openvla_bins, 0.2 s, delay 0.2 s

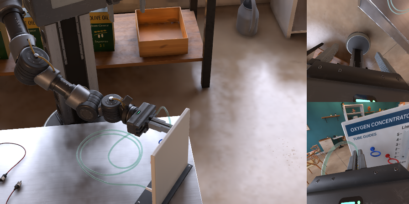R 46 84 1562, 87 30 -40, -50 59 -63, 4. L -94 -316 1773, 2 73 68, -88 33 -33, 110. Camera 1299, -2 -73 -68

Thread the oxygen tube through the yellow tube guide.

128 134 133 128 128 128 0 128 128 128 128 128 128 255
